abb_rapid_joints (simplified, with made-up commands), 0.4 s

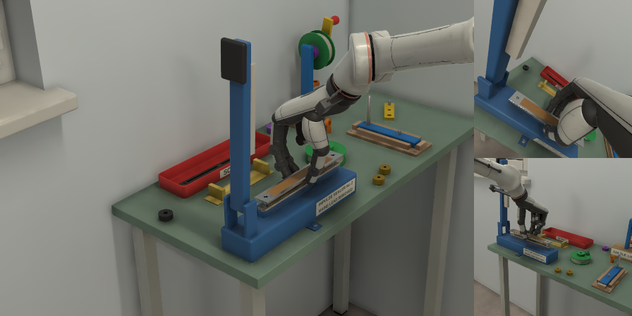R joints 34 -9 121 9 39 -40, 511 -229 96, 0 0 -100, 96 -28 0, 26, tips 21 41 176, 34 89 178, 9 89 178, -14 61 79, -31 60 72. Torso joints 271. Camera 23 1018 831, 40 -79 -46, -90 -43 -4
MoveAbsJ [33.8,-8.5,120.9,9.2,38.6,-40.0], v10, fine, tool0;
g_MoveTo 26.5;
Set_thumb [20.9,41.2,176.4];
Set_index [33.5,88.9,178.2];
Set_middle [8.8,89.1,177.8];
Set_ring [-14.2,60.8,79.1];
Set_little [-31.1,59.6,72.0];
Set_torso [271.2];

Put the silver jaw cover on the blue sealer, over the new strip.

MoveAbsJ [33.7,-8.3,121.5,9.8,37.6,-40.2], v20, fine, tool0;
g_MoveTo 11.7;
Set_thumb [23.0,61.6,170.8];
Set_index [31.7,78.9,175.2];
Set_middle [8.7,78.4,173.9];
Set_ring [-14.8,60.7,79.2];
Set_little [-30.5,59.5,72.1];
